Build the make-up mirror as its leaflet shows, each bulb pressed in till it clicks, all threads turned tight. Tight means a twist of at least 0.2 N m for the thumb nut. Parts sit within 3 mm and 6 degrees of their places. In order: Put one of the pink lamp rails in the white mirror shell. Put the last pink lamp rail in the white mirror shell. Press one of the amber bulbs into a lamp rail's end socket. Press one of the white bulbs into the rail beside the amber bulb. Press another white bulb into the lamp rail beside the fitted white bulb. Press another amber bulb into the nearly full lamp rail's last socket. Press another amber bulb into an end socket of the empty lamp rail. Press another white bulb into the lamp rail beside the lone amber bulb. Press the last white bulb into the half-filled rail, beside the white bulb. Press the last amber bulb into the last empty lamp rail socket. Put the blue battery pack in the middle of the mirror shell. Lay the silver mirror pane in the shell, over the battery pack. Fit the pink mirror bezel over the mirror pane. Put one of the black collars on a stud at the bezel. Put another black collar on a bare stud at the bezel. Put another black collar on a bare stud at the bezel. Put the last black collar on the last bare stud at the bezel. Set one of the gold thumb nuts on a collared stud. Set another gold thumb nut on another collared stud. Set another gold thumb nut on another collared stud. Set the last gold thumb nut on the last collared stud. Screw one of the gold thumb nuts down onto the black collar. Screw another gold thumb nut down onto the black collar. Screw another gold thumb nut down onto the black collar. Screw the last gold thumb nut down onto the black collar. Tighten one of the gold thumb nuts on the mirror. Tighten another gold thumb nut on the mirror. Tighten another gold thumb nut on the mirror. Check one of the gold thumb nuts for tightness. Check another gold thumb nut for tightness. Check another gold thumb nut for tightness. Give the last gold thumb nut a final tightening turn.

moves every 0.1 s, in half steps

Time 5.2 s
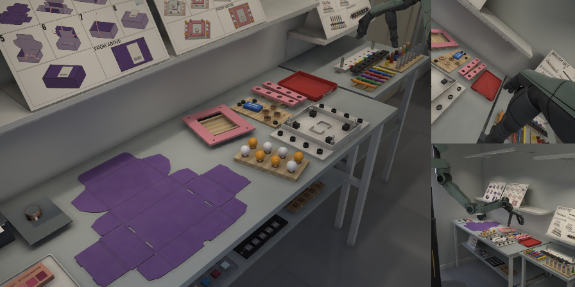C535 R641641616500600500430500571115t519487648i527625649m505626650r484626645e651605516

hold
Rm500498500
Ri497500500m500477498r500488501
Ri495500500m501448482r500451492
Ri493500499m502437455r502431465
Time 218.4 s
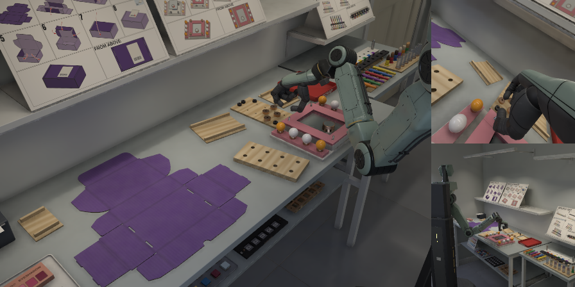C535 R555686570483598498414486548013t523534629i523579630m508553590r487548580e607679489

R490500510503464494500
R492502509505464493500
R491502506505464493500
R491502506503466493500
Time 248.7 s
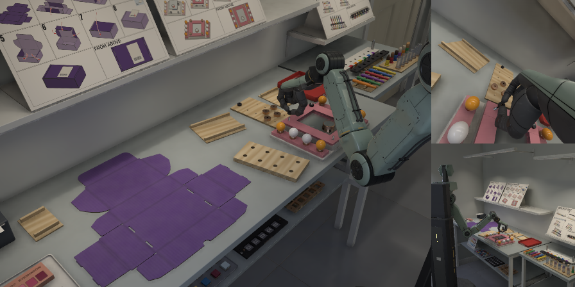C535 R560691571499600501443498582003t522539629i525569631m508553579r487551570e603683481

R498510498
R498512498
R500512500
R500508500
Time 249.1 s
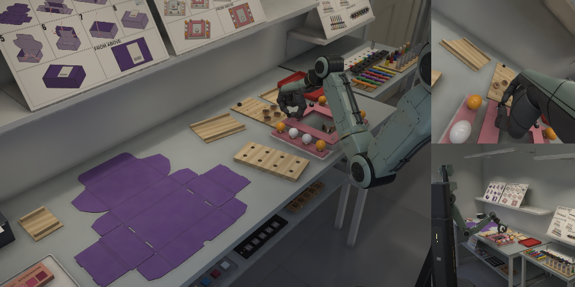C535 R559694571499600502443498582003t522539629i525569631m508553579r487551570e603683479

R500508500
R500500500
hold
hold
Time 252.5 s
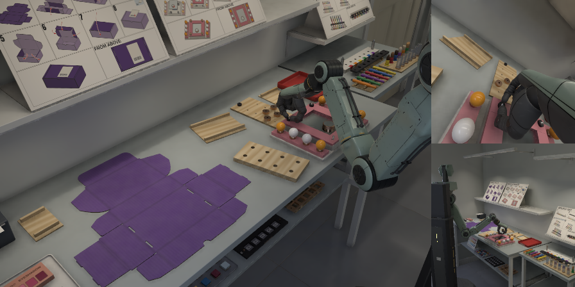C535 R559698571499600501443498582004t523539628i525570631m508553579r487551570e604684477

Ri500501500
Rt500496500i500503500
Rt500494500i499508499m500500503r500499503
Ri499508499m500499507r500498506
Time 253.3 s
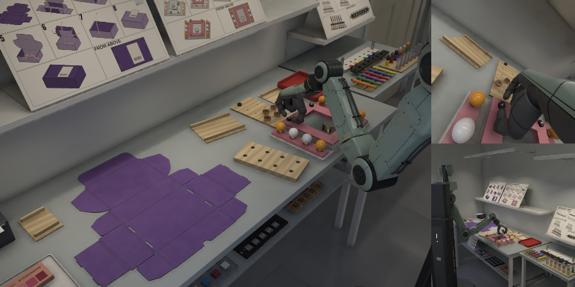C535 R559698571499600502443498582014t522533629i524580630m508552588r487548578e604684477

R500484500
R495470503500502500500r500500501
R480470521500506500500
R459476541500510500500
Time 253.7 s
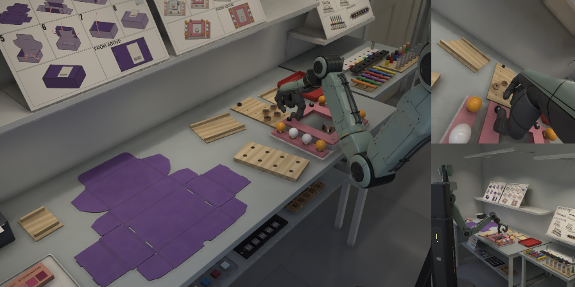C535 R558693573499600502444498583014t522533628i524580630m508552589r487548580e602683481

R444488558500512500500
R436496569500514500500
R431498570500516500500
R431498570502518500500
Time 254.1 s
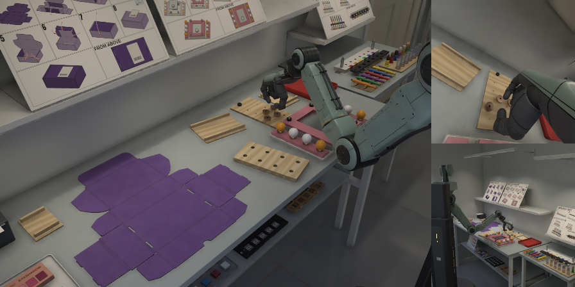C535 R544691586499600500453499588014t522533628i524580630m508552589r487548580e593675492

R431500570502518500500
R431500570502516500500
R434500569504518501500
R436502567504518501500
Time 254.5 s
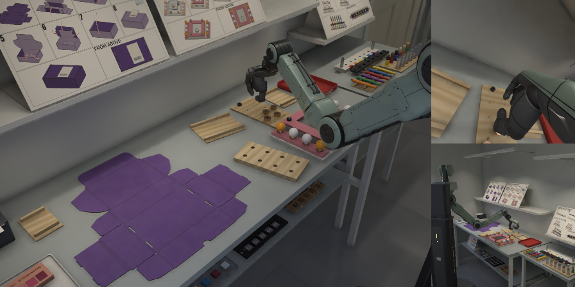C535 R529691602500600500466500594014t522533628i524580630m508552589r487548580e582663503

R442510558502516500500
R451518552502512500500
R464526538504508501500
R482530521
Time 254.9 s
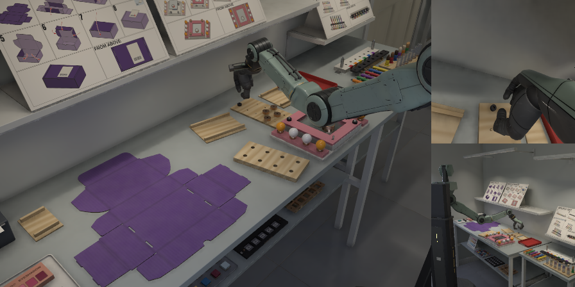C535 R518695613500600500474500597014t522533628i524580630m508552589r487548580e574651511

R493524507
R498510500
hold
hold
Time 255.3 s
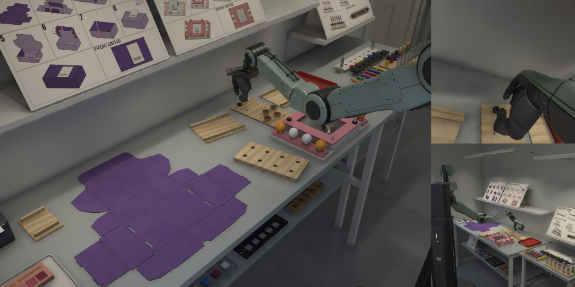C535 R517698614500600501475499597014t522533628i524580630m508552589r487548580e573651511

hold
hold
hold
R500510500
R500522500
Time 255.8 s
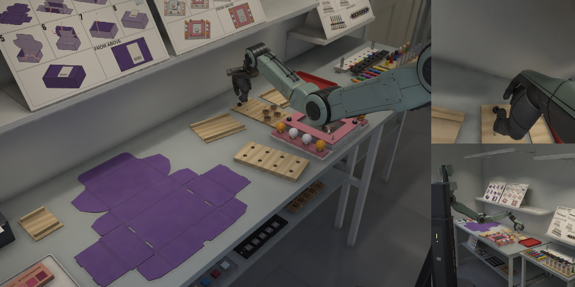C535 R517699614499600502475498597014t522533628i524580630m508552589r487548580e573651511

R500532500
R500534500
R502530500
R502520500
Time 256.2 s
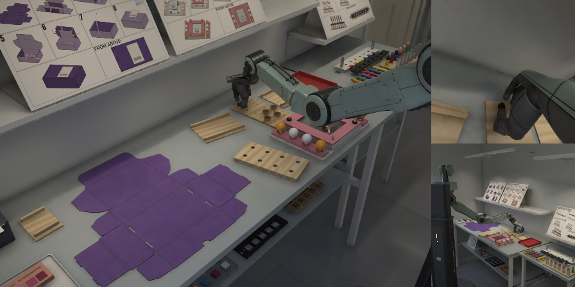C535 R517706614500600501475499597014t522533628i524580630m508552589r487548580e573651511

R500510498
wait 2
R500502500
Rt501501501i500499500
Rt501504501i500496501
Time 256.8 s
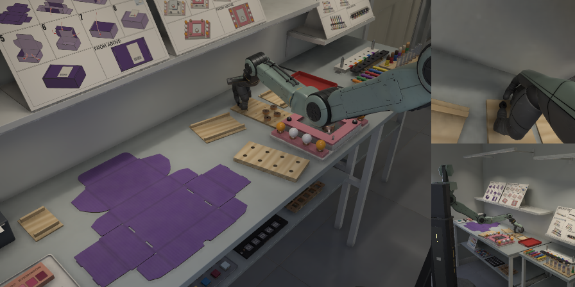C535 R517707614499600501475498597013t522534628i524579630m508552589r487548580e574652511

hold
Rt500504500i500495500
Ri501494500
Rt500502500
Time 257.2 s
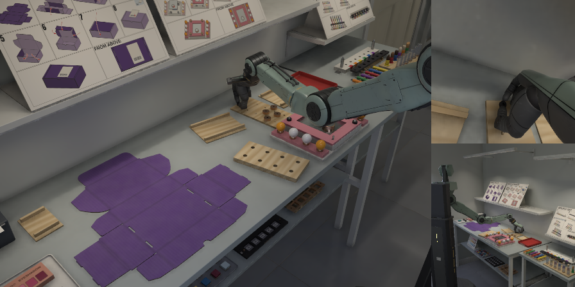C535 R517707614499600502475498597006t522538629i524574631m508552589r487548580e574652511

Ri501494500
Rt500502500i500494500
Rt500502500i500494500
Rt500499499i500498498
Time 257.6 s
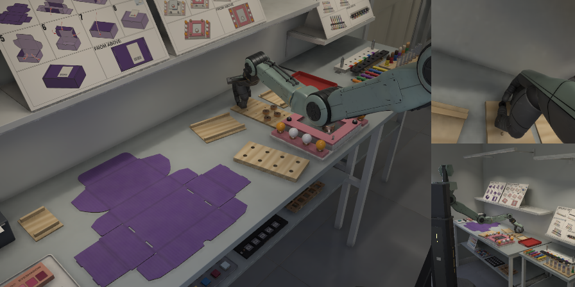C535 R517706614499600502475498597004t522539629i524572632m508552589r487548580e574651511

Rt500501498i501497497m500500497r500501497
Rm500500496r500500496
Rt500503499i500496499m500500496
Rm500500496r500500497
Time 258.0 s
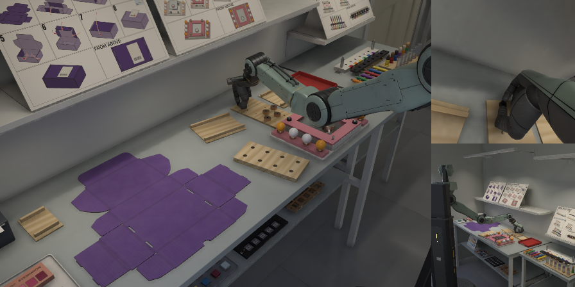C535 R517707614499600502475498597003t522539628i524571630m508552585r487548576e574652511

Rm500500496r500500497
Rm500500496r500500497
Rr500501497
Rm500501498
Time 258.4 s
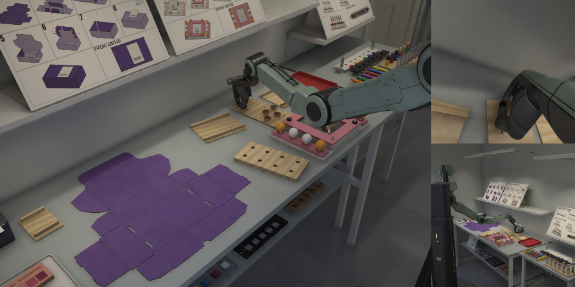C535 R517707614499600502475498597003t522539628i524570630m508552580r487549572e574652511

hold
R500500498r500501499
R500490500
R500476498
R505452495
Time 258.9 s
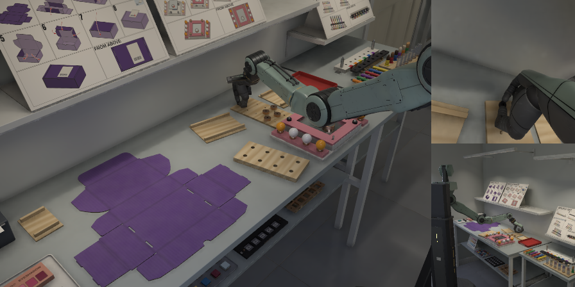C535 R517704614499600502475498597004t522539628i524570630m508553579r487550571e574652511

R513440486500498500500i500498500
R525442474500496500500m500500501r500500501
R540452461498494500500m500500502
R550466451498494500500t501503499i501496498
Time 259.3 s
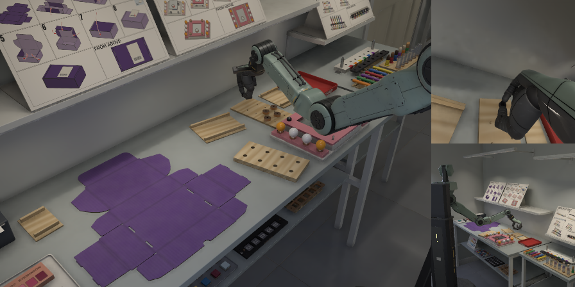C535 R523693608499600502472498596004t522539628i524571631m508553580r487550571e577658507

R560482440498492500500t501504499
R568494432498490498500m500500499
R573500429498490498500m500500498r500500499
R573500429498490500500
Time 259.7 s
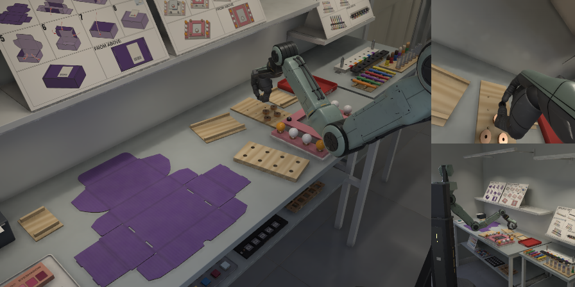C535 R537690594499600503466497594003t523539628i524570631m508553580r487550571e587671496

R573502427498490500500
R573500427496490499500
R573500427496490499500
R573500427498488500500
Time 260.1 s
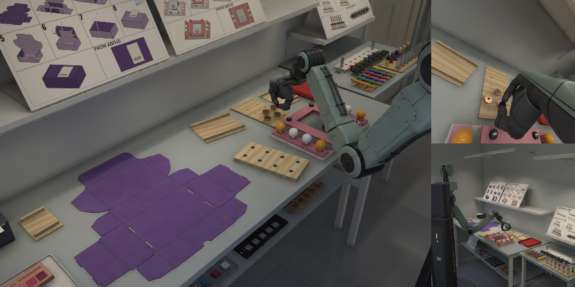C535 R553690578499600503459497591003t523539629i524570631m508553579r487550571e598680484

R573502427498488498500
R573502427496490497500
R575500427496492499500
R575500427498490500500
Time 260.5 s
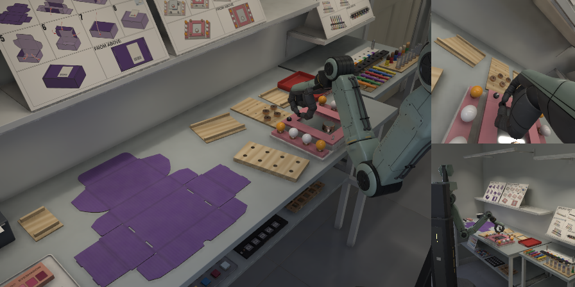C535 R569690562499600502452497588003t523539629i524570631m508553579r487550571e607686471

R573500427498490500500
R571500428496490499500
R568502432496490497500
R560502440498492498500
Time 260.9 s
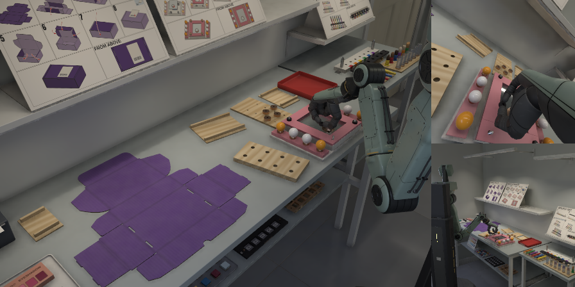C535 R585690547499600502445498584003t523539629i524570631m508553579r487550571e613690458

R545500456498494500500
R530500471
hold
hold
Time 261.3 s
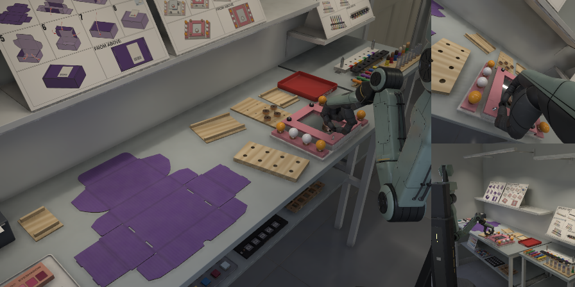C535 R592690540499600502443498582003t523539629i524570631m508553579r487550571e615691453

R500500500
hold
hold
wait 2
R500502500
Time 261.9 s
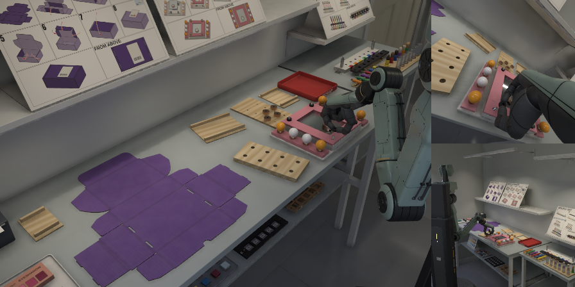C535 R592690540499600501443498582003t523539629i524570631m508553579r487550571e615691453

R500506498
R498510498
R498510498
R498510498
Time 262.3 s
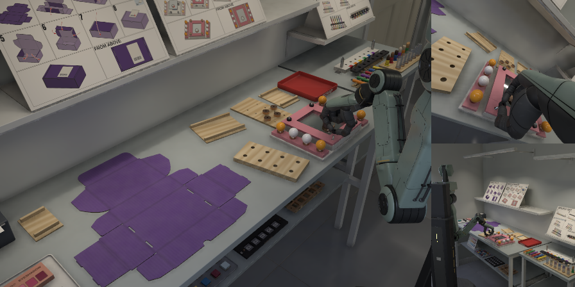C535 R592692540499600501443498582003t523539629i524570631m508553579r487550571e615691451

R500512498
R500512498
R500510498
R498508498
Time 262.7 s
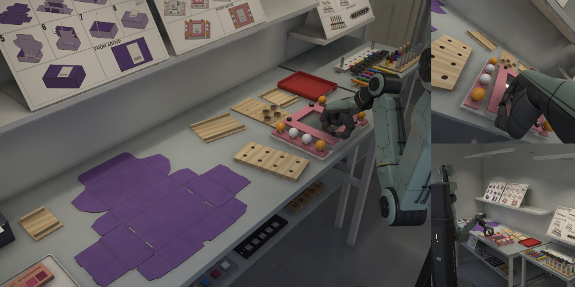C535 R592695539499600501443498582003t523539629i524570631m508553579r487550571e615691449

R500508500
R500508500
R500510500t500503499i500497499
R500510500m500500501
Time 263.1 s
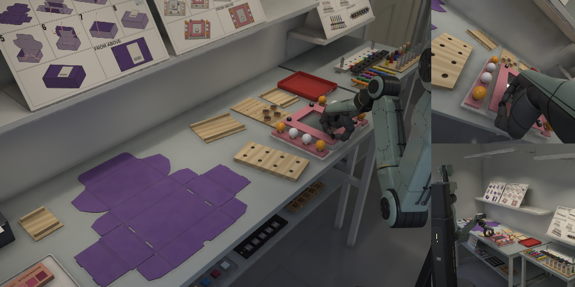C535 R592697539499600501443498582003t523539629i524570631m508553579r487550571e615691448

R500508500m500500502r500500501
R500508500r500499502
R500508500
R500508500
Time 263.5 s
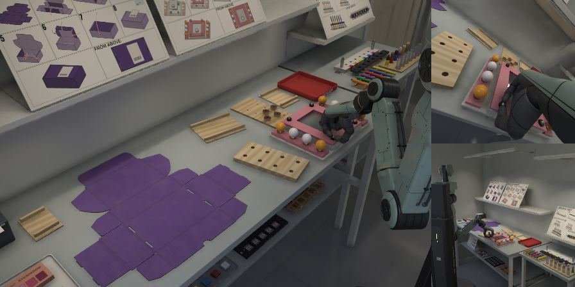C535 R592698539499600501443498582003t522539629i524570631m508553581r487549572e615691446

hold
R500500500
hold
R500500500
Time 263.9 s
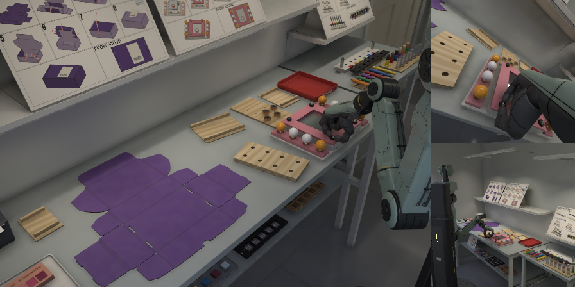C535 R592698539499600501443498582003t522539629i524570631m508553581r487549572e615691446

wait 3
Rt500502499i500498499m500500501
Rt500501500i500499500m500500501
Rt500499500i500501500m500500499
Rm500500499
Rt500499500i500501500
Rt500499500i500501500
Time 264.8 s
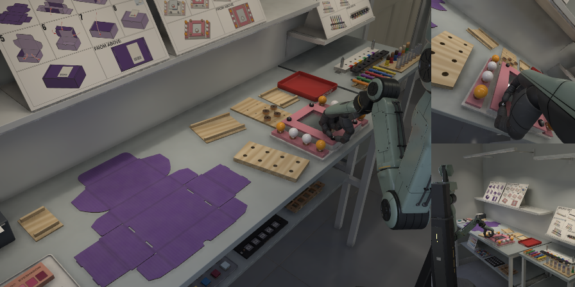C535 R592698539499600501443498582005t522538629i524571631m508553581r487549572e615691446

Rt500496501i499504500
Rt500492501i499510500m500500503r500499502
Rt500494500i499511499m500499506r500499505
Rt500498499i499508499m500500506r500499505
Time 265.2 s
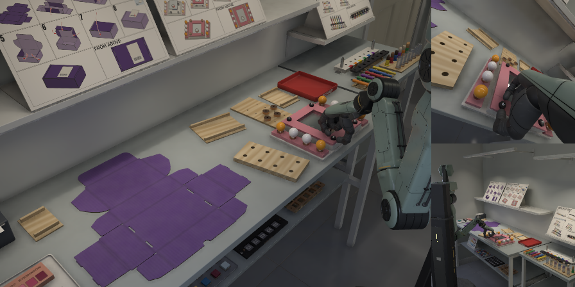C535 R592698539499600501443498582016t522531629i523580631m508553584r487548575e615691446

Rt500502499i500502499m500500505r500500504
Ri500498501
Ri500497501r500500502
Rm500500501
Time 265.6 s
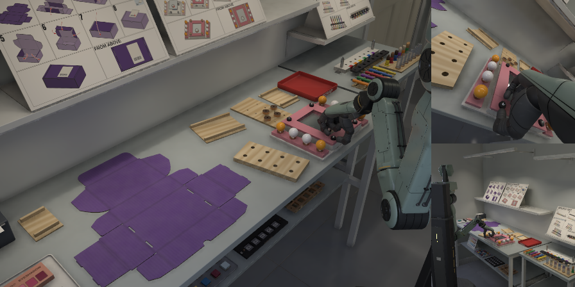C535 R592698539499600501443498582015t522533628i523581631m508552589r487548579e615691446

Ri500498500
hold
hold
R500482500t500498500i500503500
R497468506t500495500i499505500
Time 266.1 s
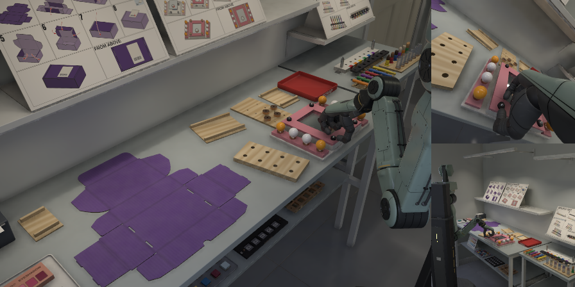C535 R592696539499600502443498582016t522532628i523581631m508552589r487548580e615691447

R482468531500498500500
R464478558500496500500
R452488578500494500500
R446496587500492500500
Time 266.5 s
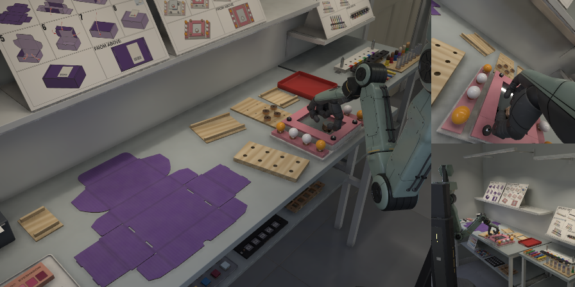C535 R583692553499600501440499580021t522528628i522584631m508552589r487548580e613689462

R446500587500492500500
R446500587502494500500
R444500587502494502500
R444498589502494502500
